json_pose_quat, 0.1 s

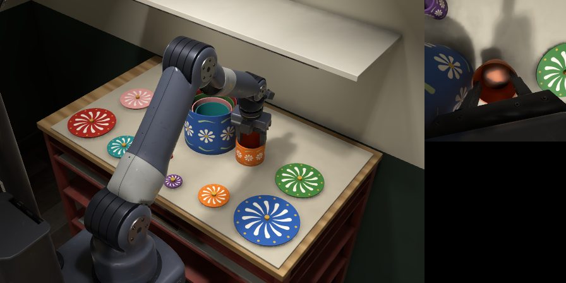R 625 40 71, 14 4 -99, 22 -98 0, 64. Base. Camera -366 -594 1038, 60 48 -64, 62 -78 0
{"arm": {"position": [0.625, 0.040, 0.071], "rotation": [0.010, -0.991, -0.109, -0.073], "gripper": 0.064}, "base": [0.000, 0.000, 0.000]}

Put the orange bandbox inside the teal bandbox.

{"arm": {"position": [0.625, 0.040, 0.076], "gripper": 0.066}}
